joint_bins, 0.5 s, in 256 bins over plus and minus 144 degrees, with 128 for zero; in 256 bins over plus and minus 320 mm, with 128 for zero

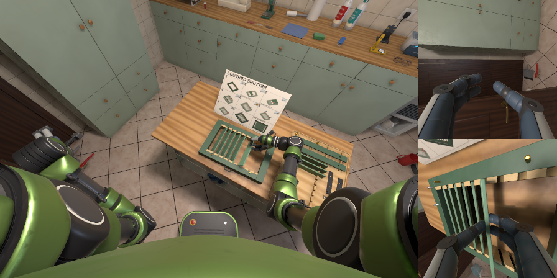R joints 26 9 73 72 -87 83, 544 -250 79, 23 48 -85, -39 -75 -53, 0, tips 0 -9 144, 12 8 146, -12 9 146. L joints 51 0 141 0 -105 -4, 391 589 422, 64 72 -26, -20 -17 -96, 20, tips 0 19 146, 12 -18 147, -12 -18 147. Torso joints 762. Base. Camera 99 1 931, 49 1 -87, 2 -100 0

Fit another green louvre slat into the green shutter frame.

128 129 125 128 129 126 0 128 128 128 128 128 128 128 128 128 128 128 128 128 128 128 40 128 128 128 128 128 128 128 128 128 128 128 128 128
